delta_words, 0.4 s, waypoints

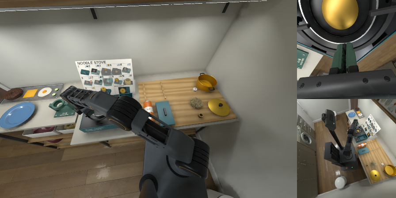R -380 583 294, 0 100 -1, 80 0 -60, 5. Base. Camera 715, 0 82 57, 100 0 0

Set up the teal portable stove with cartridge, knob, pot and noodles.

R down 2 tipaway 0 close 5 B500500500
